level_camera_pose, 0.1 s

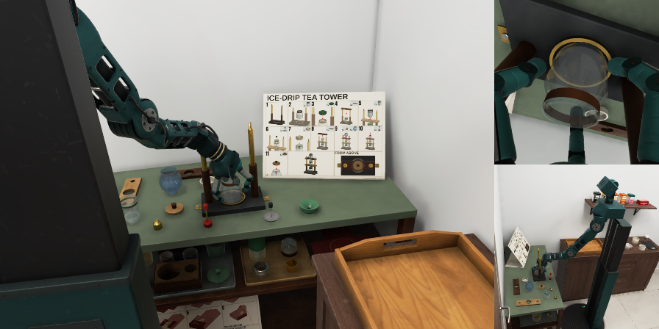R -100 684 1118, 5 95 31, -99 1 15, 79, tips 0 -48 152, 42 24 152, -41 23 152. Base. Camera 743, -3 47 88, 100 7 0
R475671529505595531401501515079t500500500i500500500m500500500 B500500500

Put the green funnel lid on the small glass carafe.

R475663529505595531401501515079
